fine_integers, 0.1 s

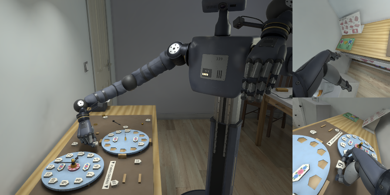R 516 -432 53, -21 20 -96, 68 74 1, 13, tips 18 27 107, 18 66 108, 6 45 63, -10 43 56, -22 42 51. L 475 268 456, 0 0 -100, -100 0 0, 96, tips 15 12 123, 21 -106 124, 4 -106 125, -12 -107 122, -28 -104 102. Base. Camera 1042 403 607, -71 -64 -30, -66 75 -2
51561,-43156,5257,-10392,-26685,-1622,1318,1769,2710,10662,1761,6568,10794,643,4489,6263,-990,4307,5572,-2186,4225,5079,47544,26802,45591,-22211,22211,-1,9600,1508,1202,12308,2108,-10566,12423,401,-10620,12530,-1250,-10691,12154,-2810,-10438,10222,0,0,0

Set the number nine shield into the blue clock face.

50837,-41866,5341,-6200,-27819,-881,0,1826,3262,10403,1862,5961,10541,645,4495,6260,-1002,4335,5556,-2129,4148,5148,47549,26809,45582,-22215,22218,-3,9600,1508,1202,12308,2108,-10566,12423,401,-10620,12530,-1250,-10691,12154,-2810,-10437,10222,-1,-1,-3
